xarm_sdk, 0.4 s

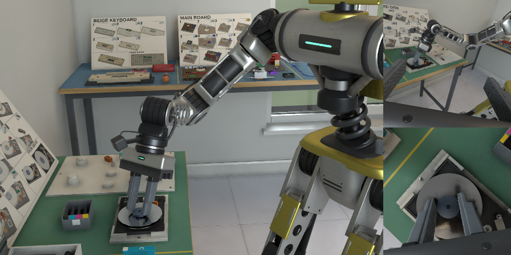R 520 -98 844, 36 16 -92, 42 -91 0, 31. L 255 302 1074, 26 -96 -10, -96 -26 -4, 110. Base. Camera 845 663 1327, -49 -80 -35, -85 53 -3
right.set_servo_cartesian([520.2, -97.9, 844.1, 179.9, -23.1, 24.9])
right.set_gripper_position(237)
left.set_servo_cartesian([255.2, 302.1, 1073.6, -159.8, -84.2, -94.9])
left.set_gripper_position(850)
base.move(0.0, 0.0, 0.0)

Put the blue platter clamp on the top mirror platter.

right.set_servo_cartesian([520.3, -97.9, 841.8, 180.2, -22.8, 24.8])
right.set_gripper_position(314)
base.move(-0.3, 0.0, 0.0)
